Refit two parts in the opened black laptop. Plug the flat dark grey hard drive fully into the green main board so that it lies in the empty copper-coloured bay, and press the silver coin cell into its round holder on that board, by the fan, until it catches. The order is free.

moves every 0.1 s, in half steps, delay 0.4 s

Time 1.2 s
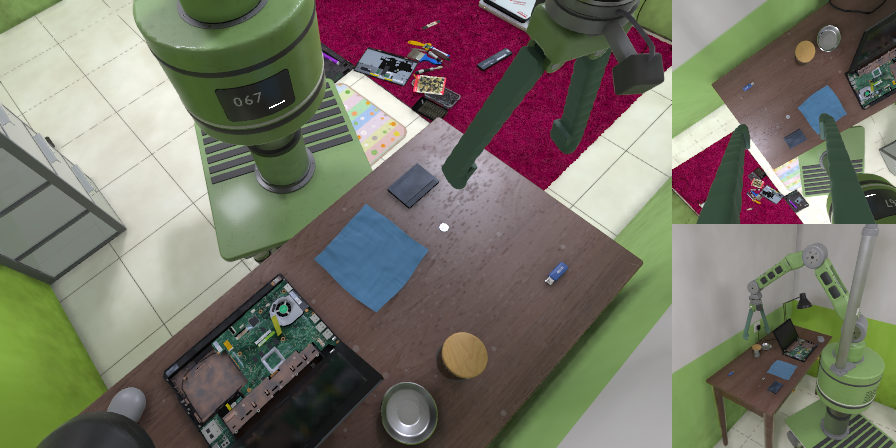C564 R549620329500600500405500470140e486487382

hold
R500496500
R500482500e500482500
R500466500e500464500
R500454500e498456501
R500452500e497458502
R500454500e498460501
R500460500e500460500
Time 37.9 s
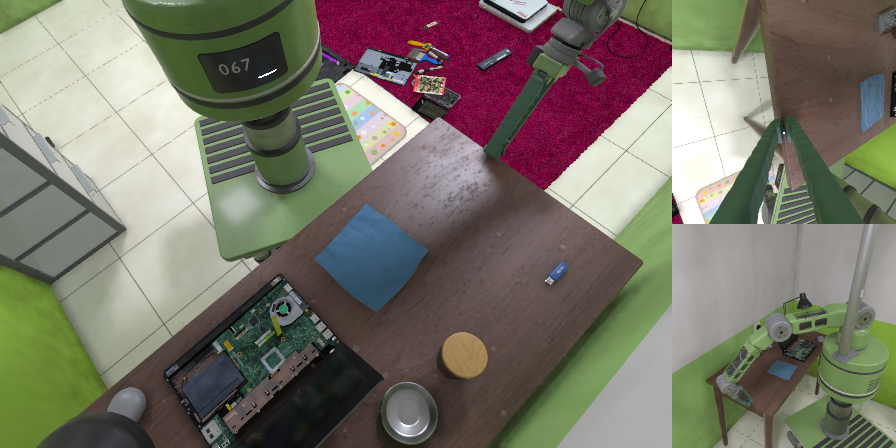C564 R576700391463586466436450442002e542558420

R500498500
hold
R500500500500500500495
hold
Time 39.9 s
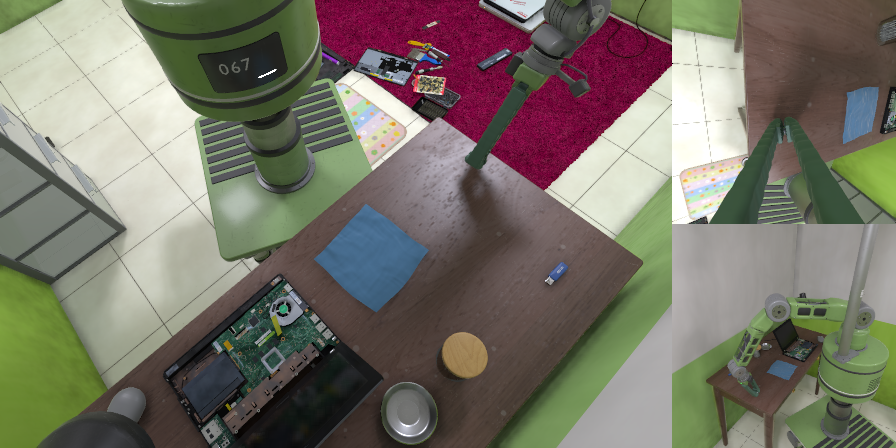C564 R560693379466590473446458427002e541538410

R413496444517496493500
R413496447515498490500
R413496447512500490500
R413496447511502488500
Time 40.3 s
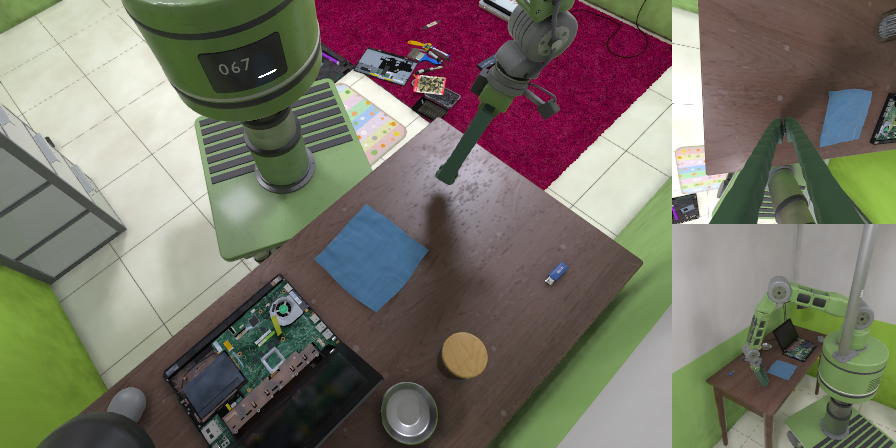C564 R542688367470594483452470418002e534522394

R414496446512504485500
R413496444508506483500
R413496444505508482500
R414498446504510481500
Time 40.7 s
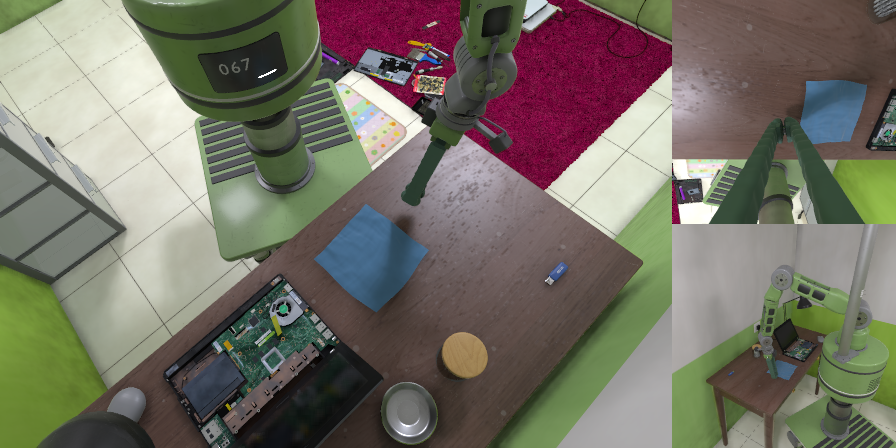C564 R522687355479598494450484415002e523513374

R416496445501512480500
R417494442497514478500
R417494439493514478500
R414494439491514479500
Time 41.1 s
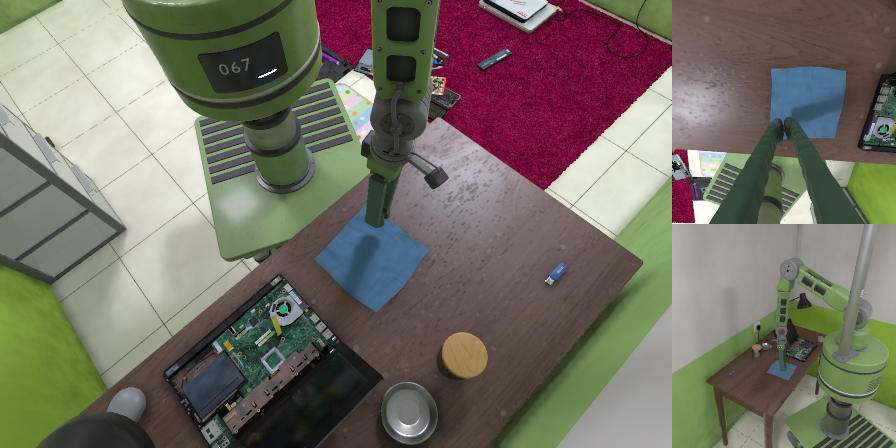C564 R503687343493600501445497417002e504509353

R414494439488514482500
R416496441485514481500
R414498442481514482500
R416504438477514484500
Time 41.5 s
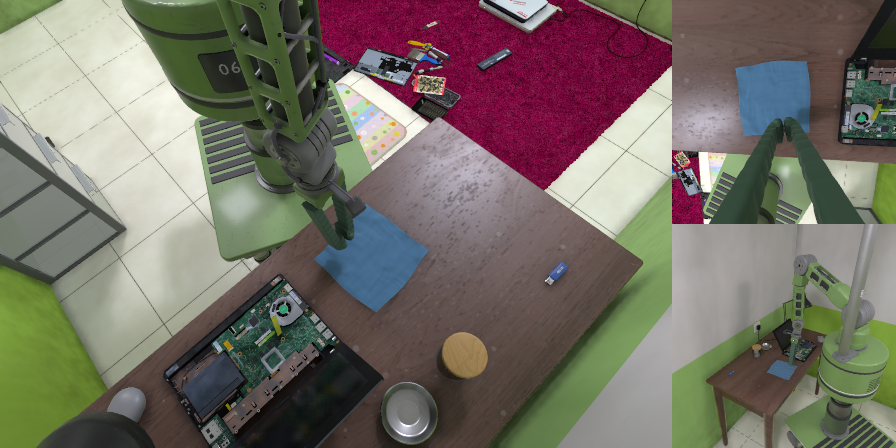C564 R484686331511599499437506423002e477507336

R419512436476512485500
R428522437475508488500
R437526444476506489500
R453524457481506493500
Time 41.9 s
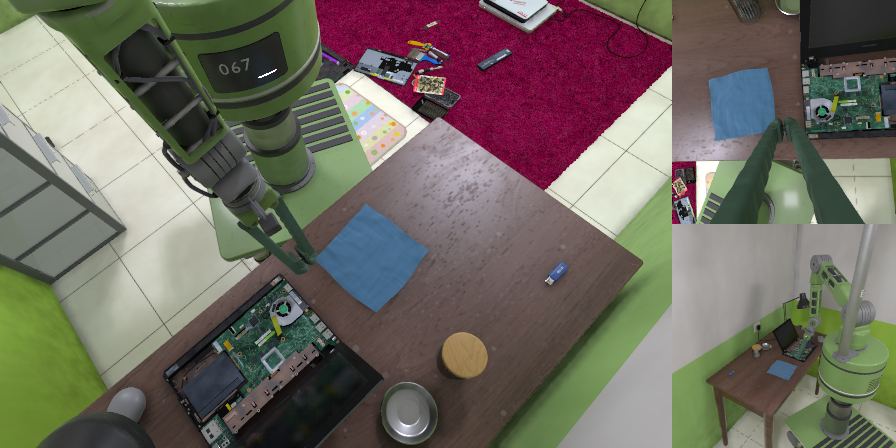C564 R465685318525596485430508429002e448509327

R469518470486504497500
R485514484491502501500
R497514495
hold
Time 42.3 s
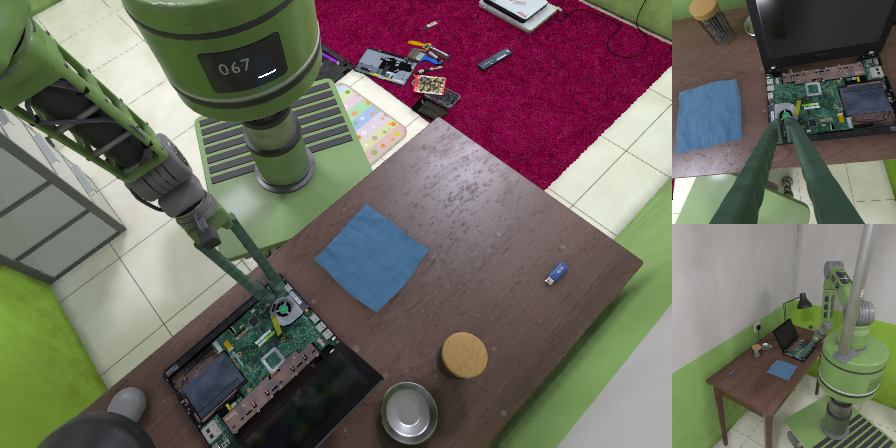C564 R449690305533589468427503432002e423519324

hold
hold
R499506506
R500512507500498500500
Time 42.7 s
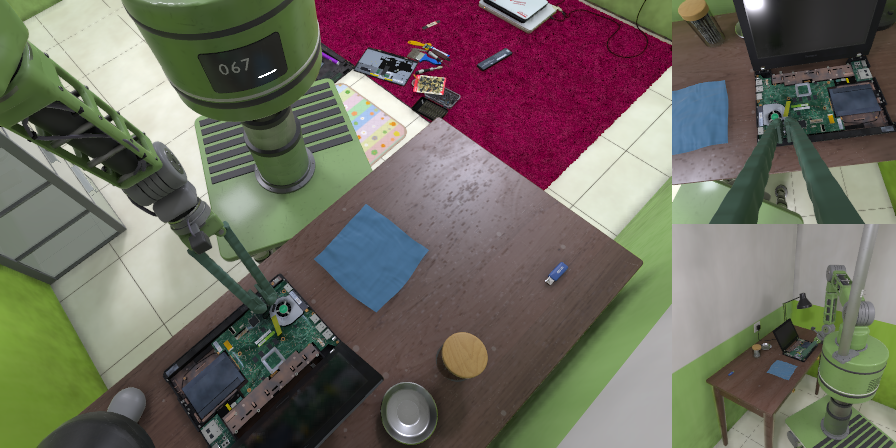C564 R447693302533587463426500433002e417525324

R499512506
R498510501500500500510
R498508501500500500503
hold
R498506501
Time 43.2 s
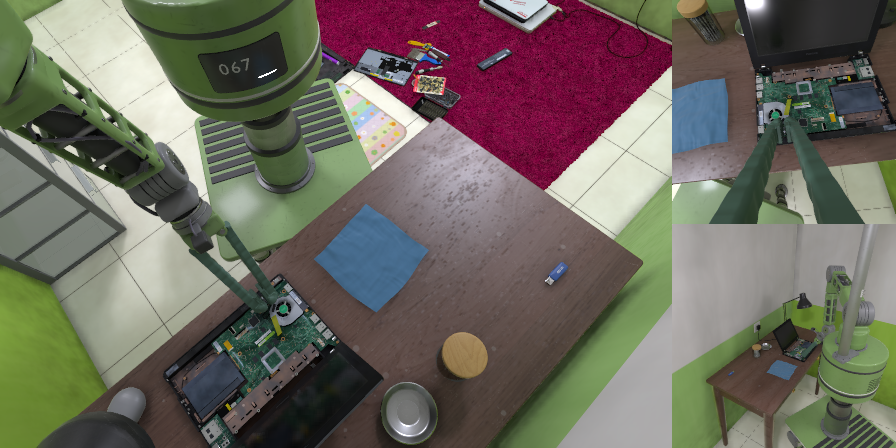C564 R447695303533587463426500433002e417527323

hold
hold
hold
hold
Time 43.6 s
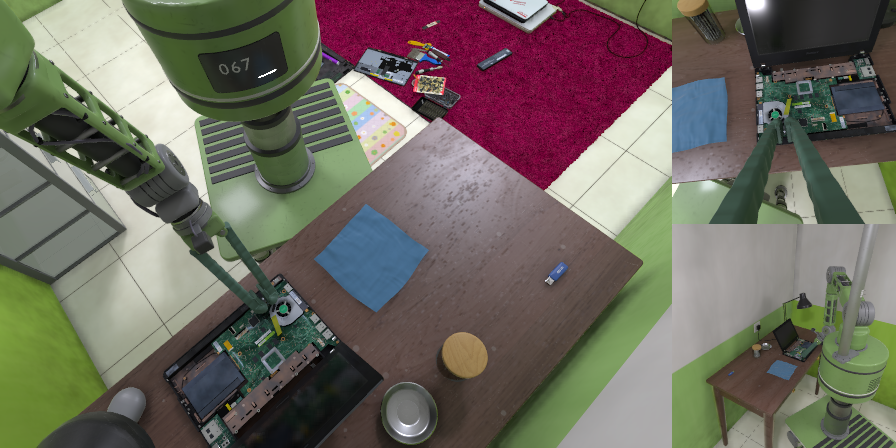C564 R446695302534586463426499432006e416528323

R501504504502500499492
hold
R499502503
R499500503
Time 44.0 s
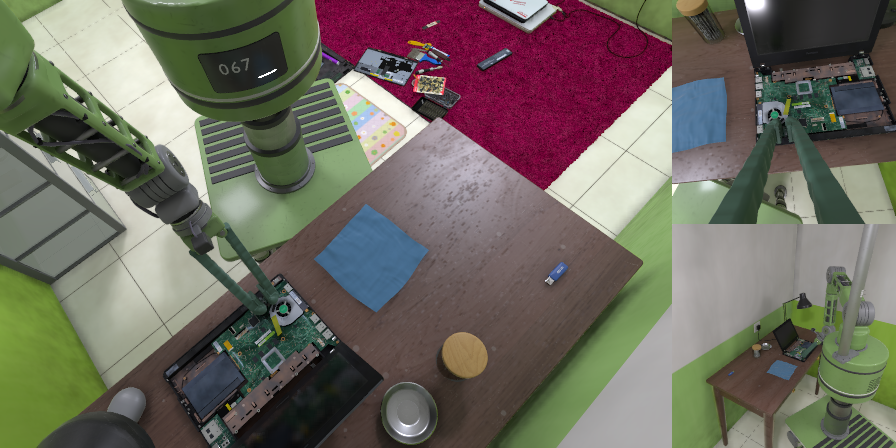C564 R446695302534586463426499432008e416528323

hold
hold
R500498500
hold
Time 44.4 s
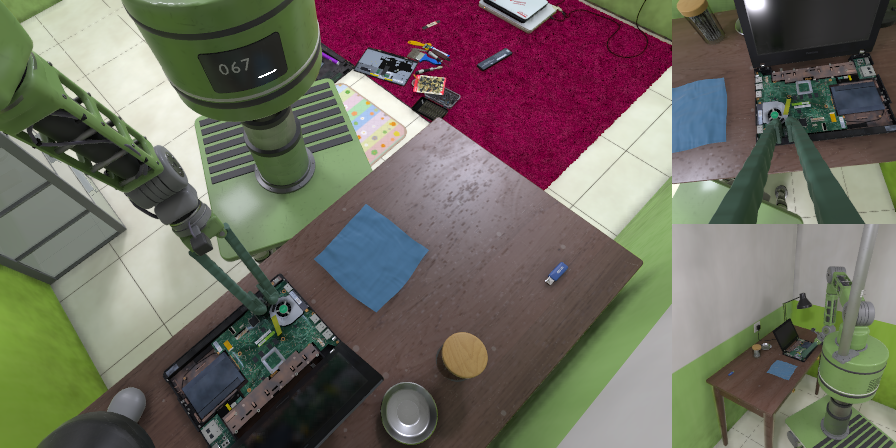C564 R446695302534586463426500432008e416528323

R503498501
R507500500
hold
R502502499
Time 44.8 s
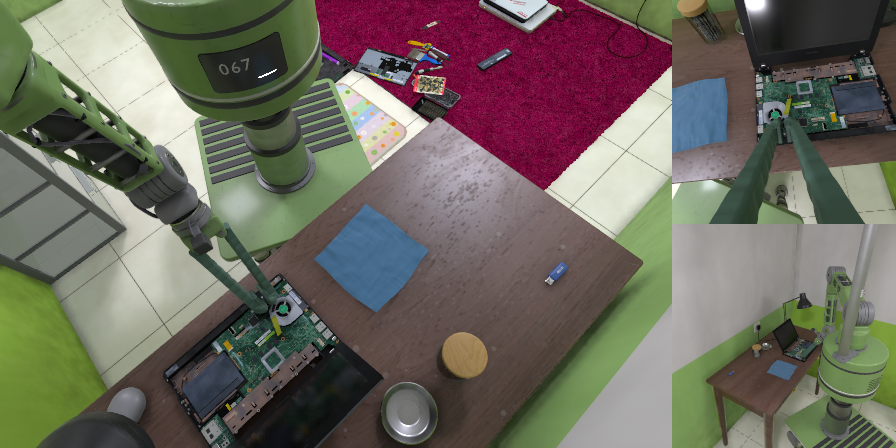C564 R446695302534586463426500432002e416528323

hold
R500502500500500500510
R500502500500500500503
hold
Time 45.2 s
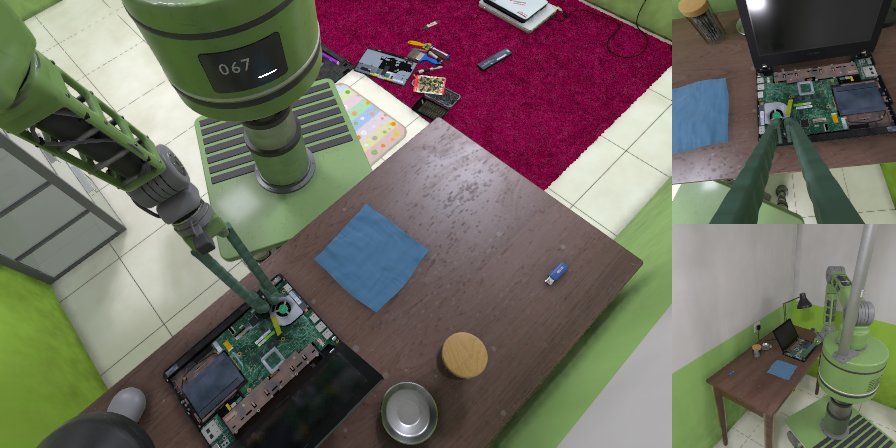C564 R447695302534587463426500432002e417528323

hold
hold
hold
hold
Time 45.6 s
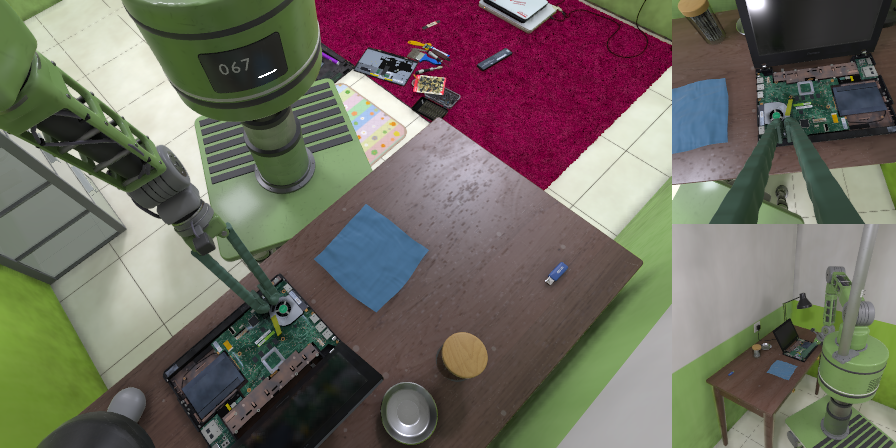C564 R447695302534586463426500432002e417528323

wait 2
R502502499
R504502499
R505502504
R504500507
R505500504500502500504
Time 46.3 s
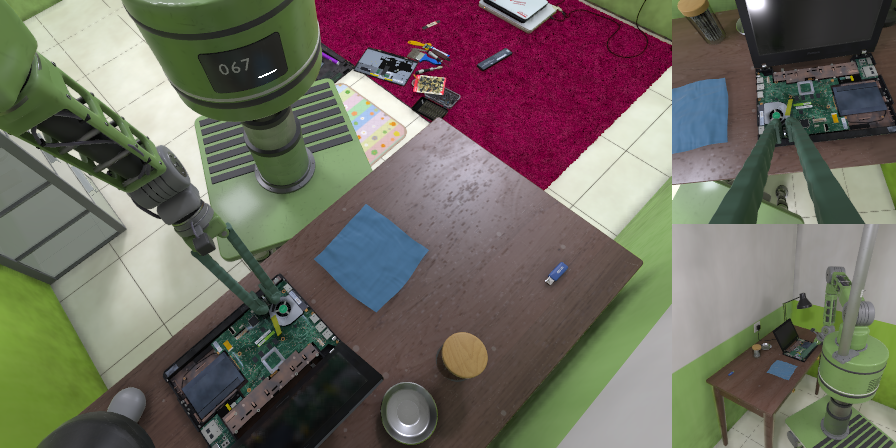C564 R447696302534586463426500432008e417528323

R507500503
R505500504
R502500503
R501500502500500500504
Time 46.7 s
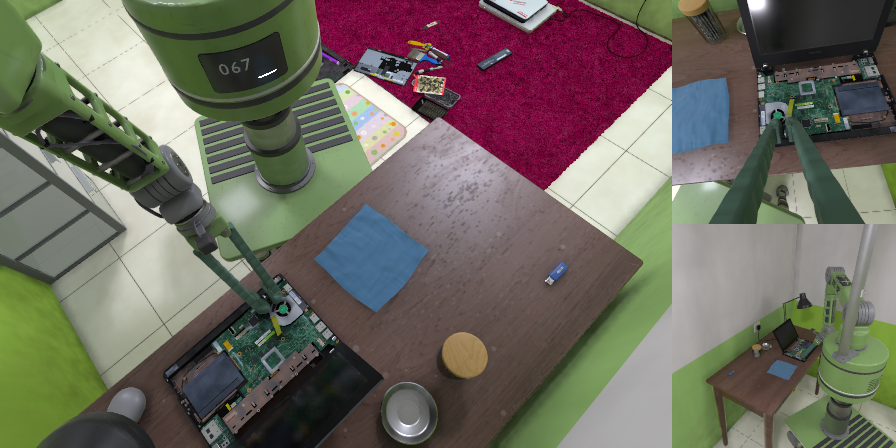C564 R448696303534587463426500432008e418528323

R503500501
R504500502500500500503
R502500503
R502502503
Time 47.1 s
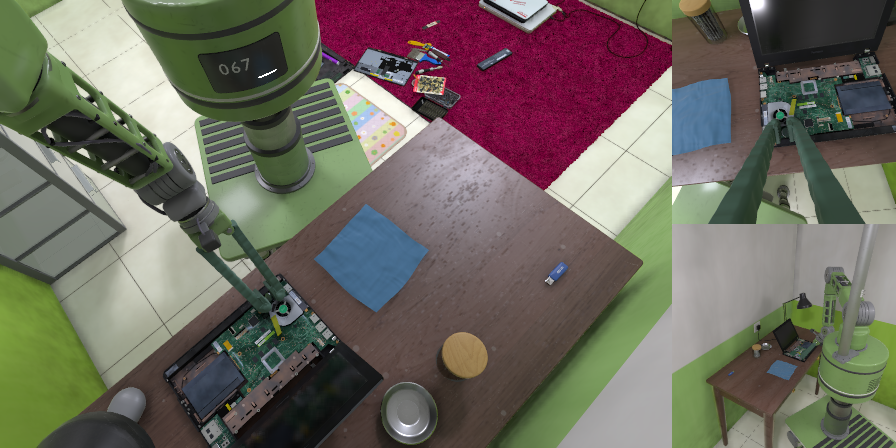C564 R449696304534587463426500433012e419528323

hold
hold
hold
R500502500500500500494
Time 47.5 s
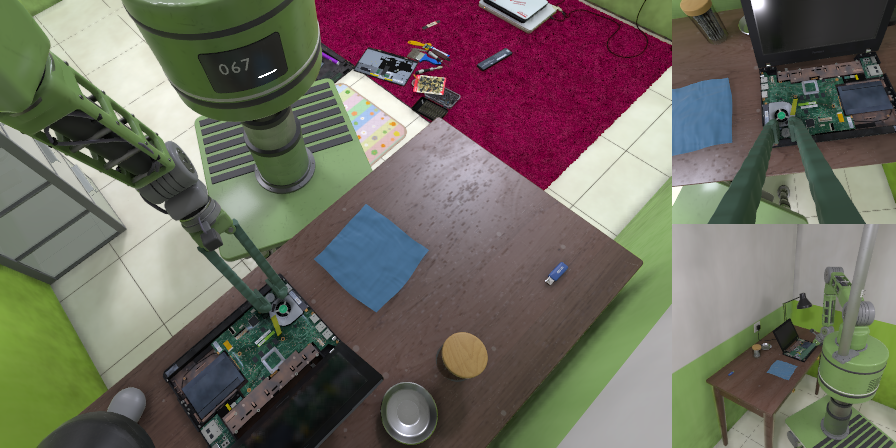C564 R450696304534587463426500433019e420529322

hold
R498502501
R498502501500498500490
hold
R501502502500500500496
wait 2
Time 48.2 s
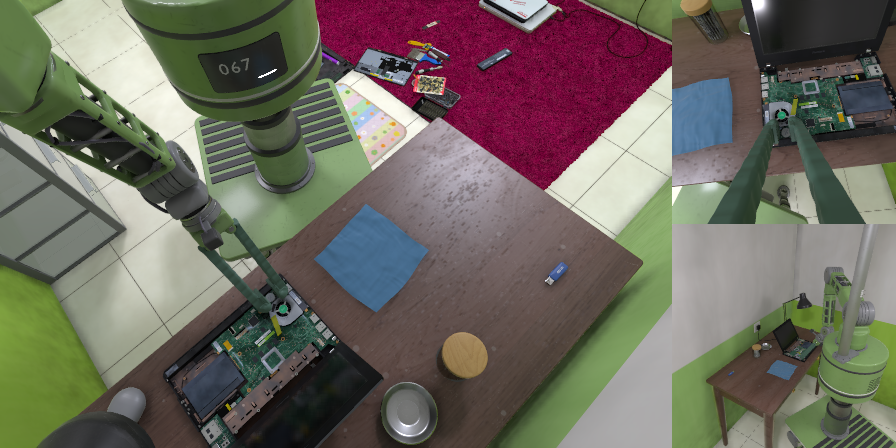C564 R450696304534586463426500433019e420529322

hold
hold
hold
hold
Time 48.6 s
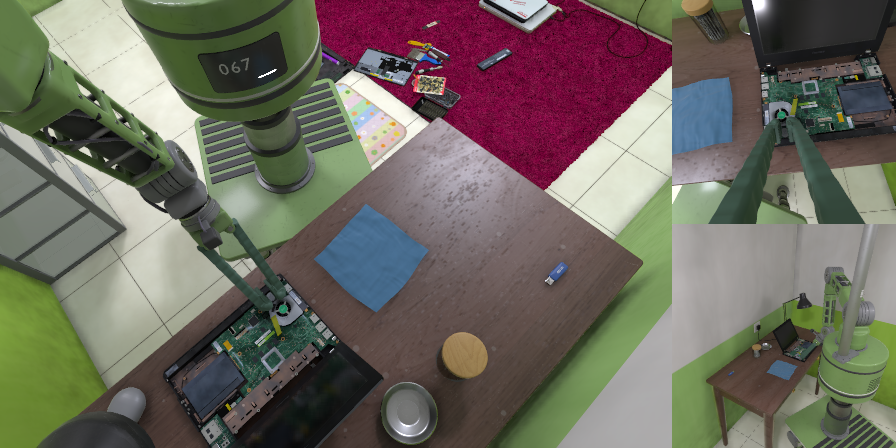C564 R450696304534586463426500433010e419529322

hold
hold
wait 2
R500500500
hold
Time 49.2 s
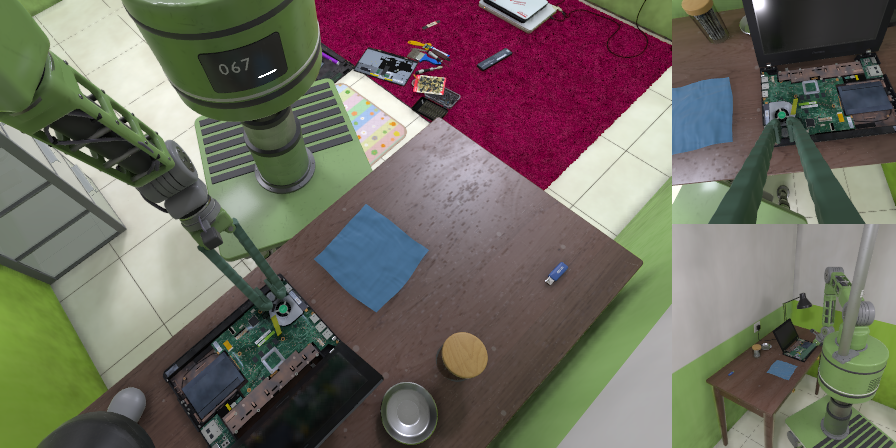C564 R450696304534586463426500432012e419529322

hold
hold
R500500500500500500507
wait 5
R500502500
hold
R500502500500500500493
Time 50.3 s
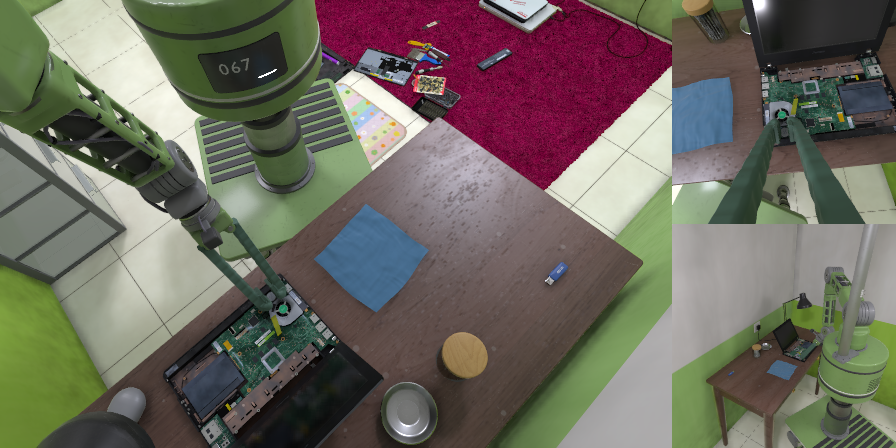C564 R450696304534586463426500432016e419528322

hold
hold
R500502500500500500490
hold
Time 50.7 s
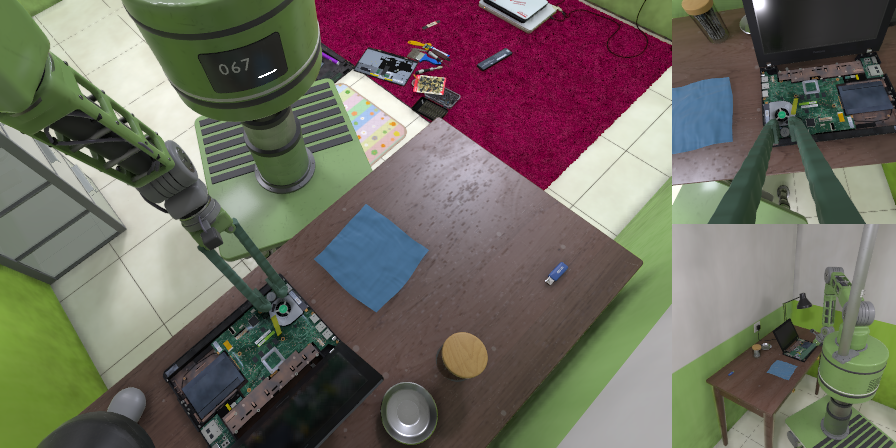C564 R450696304534586463426500432019e419529322

hold
hold
hold
hold
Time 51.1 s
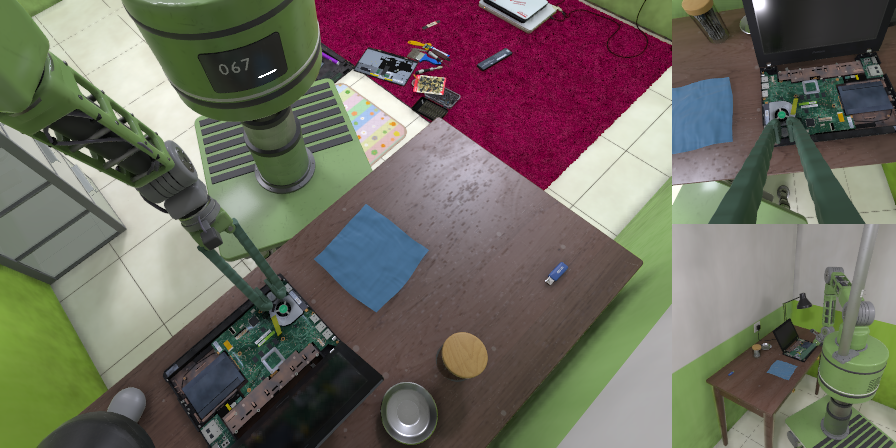C564 R450696304534586463426500432012e419529322

R502504499
R502504499501500502503
R503502498
hold
R503504498499500498500
R503504498499500498503
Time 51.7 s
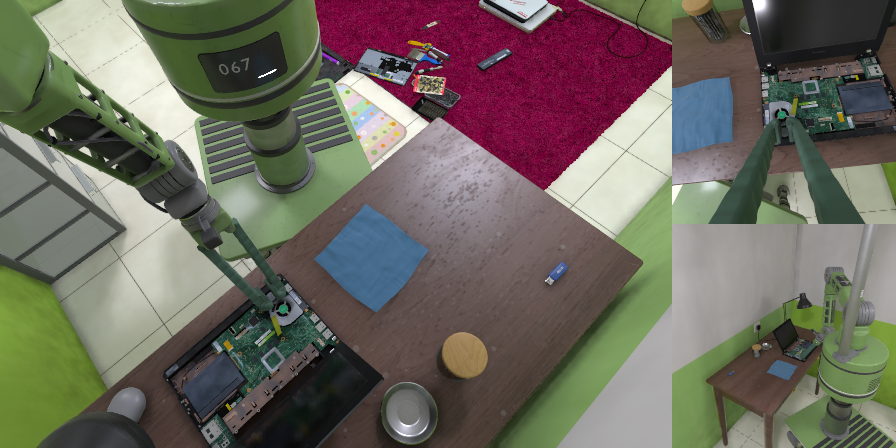C564 R450696304534587463426500432010e419529322

hold
hold
R500502500500500500497
R500502500500500500496
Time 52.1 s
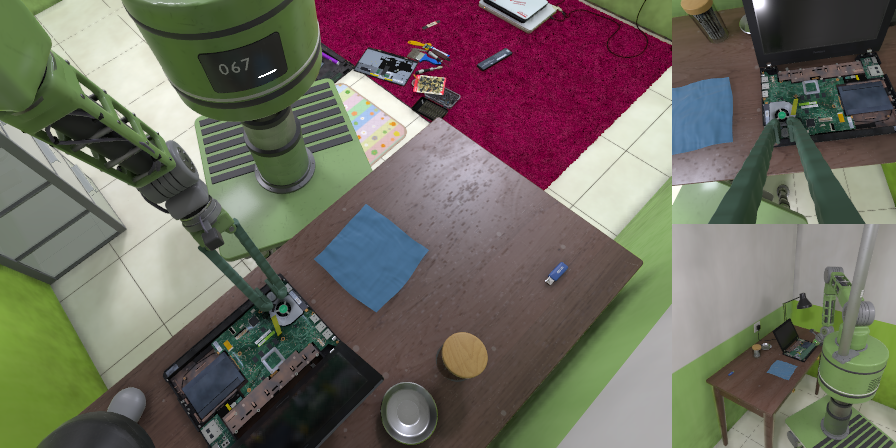C564 R450696304533587463426500433013e420528322

R500502500500500500509
hold
hold
R500500500
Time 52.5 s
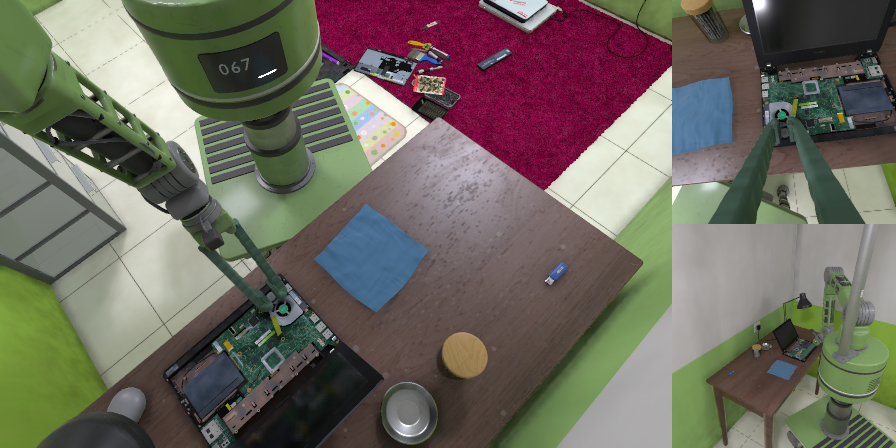C564 R450696304534587463426500433013e420529322

hold
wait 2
R500500500500500500507
hold
hold
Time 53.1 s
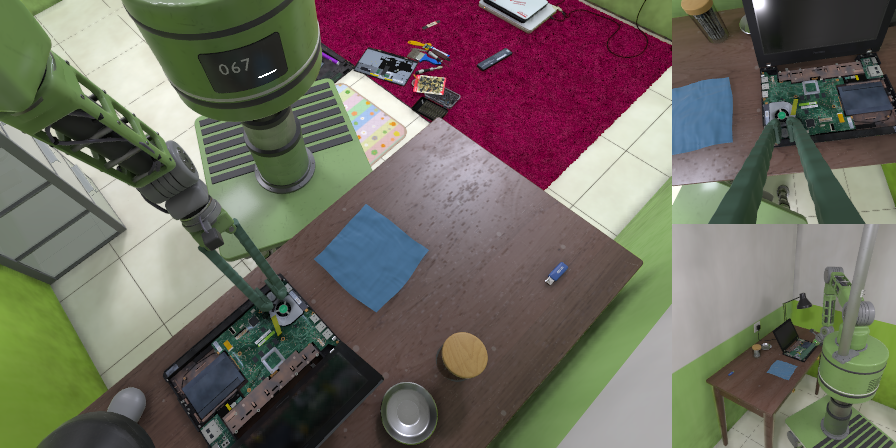C564 R450696304534587463426500433012e420528322

hold
hold
R499502498
R499502498500500500493
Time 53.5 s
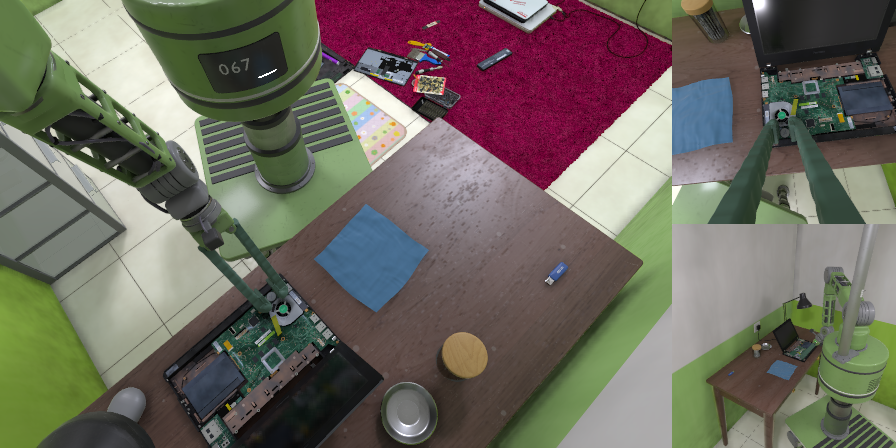C564 R450696304534587463426500433019e420528322

R500502500
hold
hold
hold
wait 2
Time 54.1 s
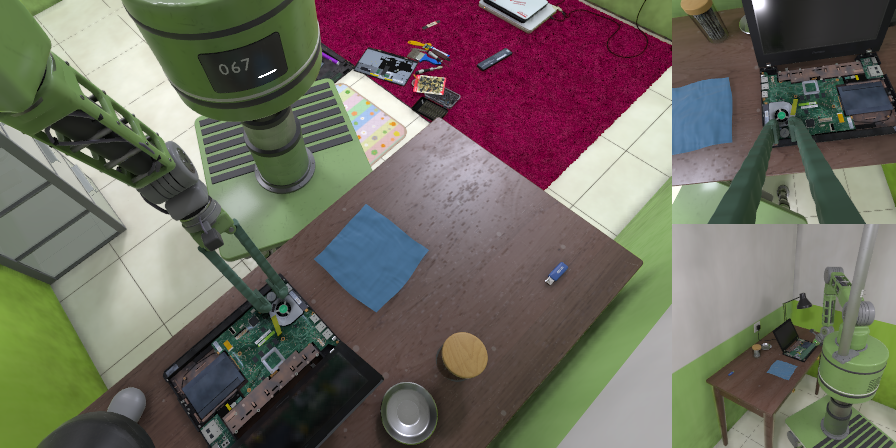C564 R450696304534587463426500432019e420529322

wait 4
R501502497
hold
hold
R501496497
R500492500500500500493
R499492503500500500488
R499494503
hold
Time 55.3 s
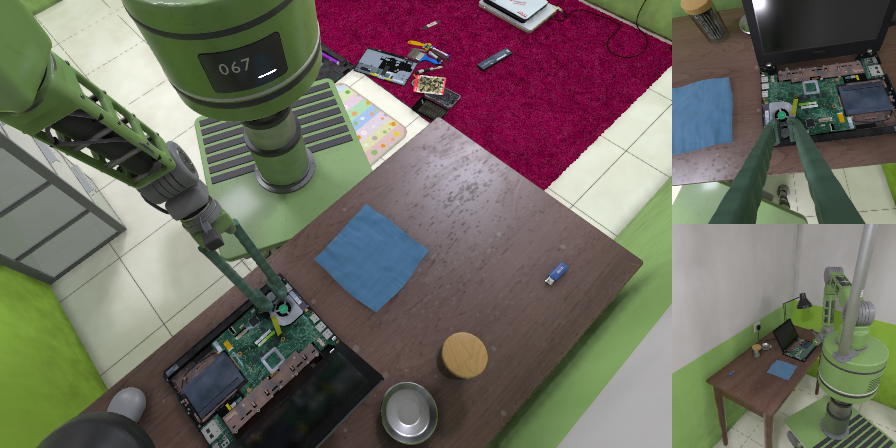C564 R450696304534587463426500432013e420528322

hold
hold
hold
R501502497
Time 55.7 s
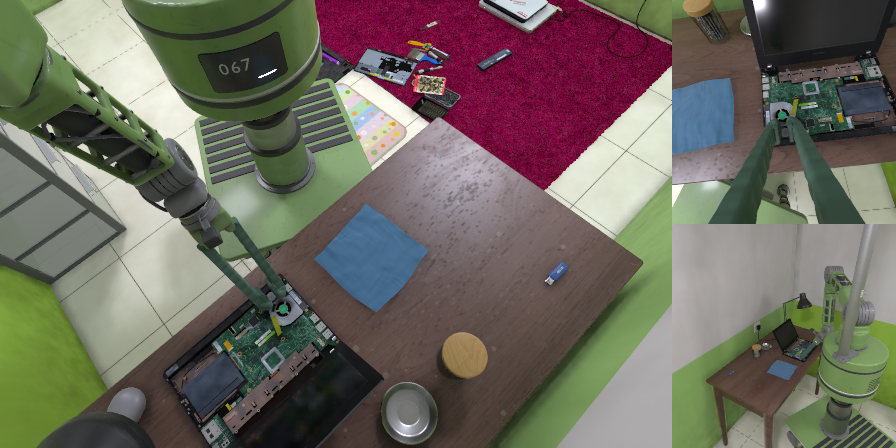C564 R450694305533587463426500433011e420527323

R501510497
R500516500
R499518503
R501526504
